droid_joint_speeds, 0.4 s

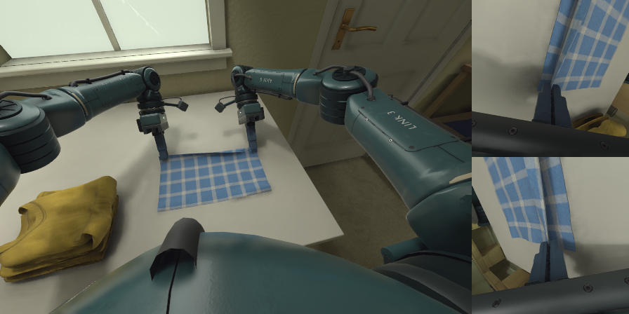R joints 86 14 -106 43 -60 112 -60, 482 -165 827, -67 1 -75, 75 0 -67, 3. L joints 88 5 -107 37 119 -106 -59, 509 105 827, -54 0 -84, -84 1 54, 2. Torso joints 303. Base. Head -14 49. Camera 105 -19 1228, 64 -16 -75, -24 -97 0

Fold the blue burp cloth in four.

[0.00, -0.01, 0.00, -0.01, 0.00, 0.00, -0.01, 0.94, -0.01, -0.01, 0.00, -0.02, 0.00, 0.00, -0.01, 1.00, 0.000, 0.000, 0.000, 0.000, 0.00, 0.00]
